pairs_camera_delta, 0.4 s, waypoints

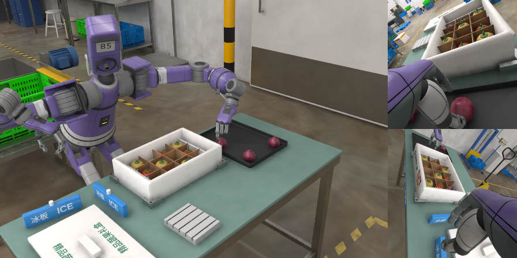R -501 68 1377, 4 89 46, 100 -8 6, 32, tips 15 23 124, 21 70 126, 4 70 126, -13 70 122. L 124 23 1771, -5 87 49, 40 -43 81, 35, tips 15 -13 125, 15 -81 125, 7 -43 74, -10 -40 66. Base. Camera 905, -4 -89 -46

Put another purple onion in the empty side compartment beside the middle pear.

R: position x=+0 y=+0 z=+0 grip=+1 thumb thumb_x=+0 thumb_y=+0 thumb_z=+0 index index_x=+0 index_y=+0 index_z=+0 middle middle_x=+0 middle_y=+0 middle_z=+0 ring ring_x=+0 ring_y=+0 ring_z=+0 | L: position x=+2 y=+31 z=+14 rotation rx=-0.1 ry=+0.0 rz=-0.2 grip=+1 thumb thumb_x=+0 thumb_y=+1 thumb_z=+0 index index_x=+0 index_y=-1 index_z=+0 middle middle_x=+0 middle_y=+0 middle_z=+0 ring ring_x=+0 ring_y=+0 ring_z=+0 | base forward=+0 left=+0 turn_left=+0.0
